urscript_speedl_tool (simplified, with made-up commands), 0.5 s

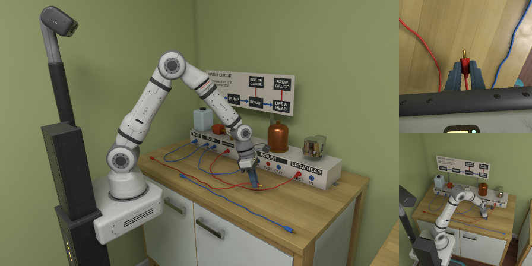R 200 577 1026, 24 96 -11, -41 -1 -91, 14. Base. Camera 652, -2 32 95, 100 5 0

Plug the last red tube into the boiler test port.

speedl(in_tool([-0.024, -0.135, -0.009, 0.20, 0.00, -0.69]), a=5)
rq_move(254)
set_base([0.000, 0.000, 0.000])
